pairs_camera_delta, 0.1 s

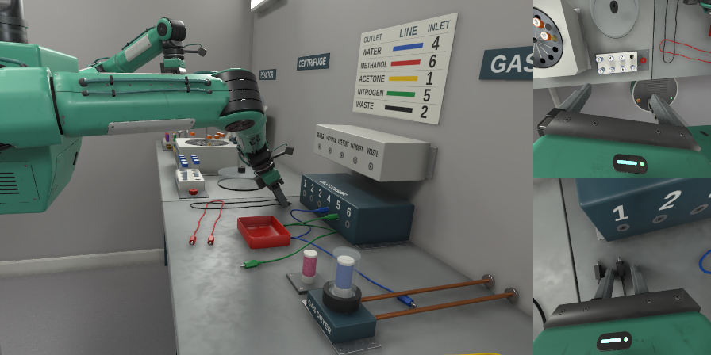R 50 75 1102, 43 83 35, 26 26 -93, 32. L -292 -265 1164, 4 96 26, 6 26 -96, 110. Base. Camera 360, 6 -97 -25

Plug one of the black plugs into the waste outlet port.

R: position x=+0 y=+2 z=+1 rotation rx=-0.1 ry=+0.0 rz=+0.0 grip=-32 | L: position x=+0 y=+0 z=+0 | base forward=+0 left=+0 turn_left=+0.0
